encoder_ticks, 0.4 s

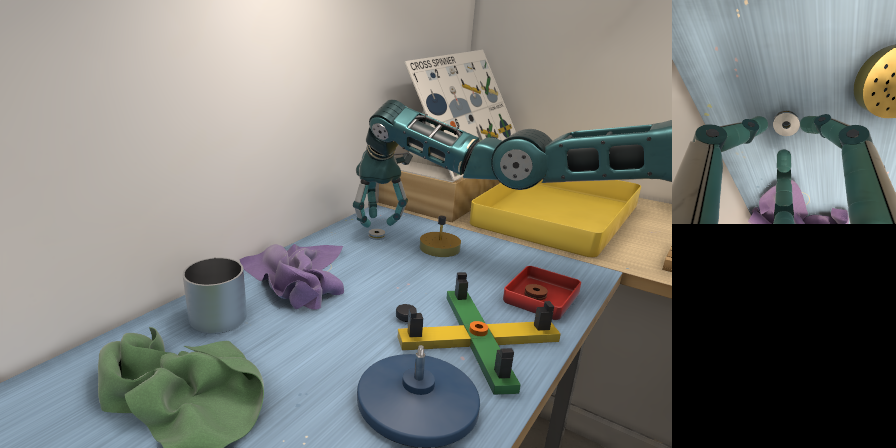R joints -2 69 36 -28 -76 -136, 725 -31 46, 0 0 -100, -73 68 0, 44, tips 0 -30 153, 26 15 152, -27 15 153. Torso joints 549. Camera 166 890 487, 54 -74 -39, -81 -59 0
2029,2831,2460,1733,1186,504,44,0,-30,153,26,15,152,-27,15,153,549

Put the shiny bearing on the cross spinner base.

2028,2802,2462,1732,1212,514,56,0,-36,153,31,18,152,-32,18,153,549
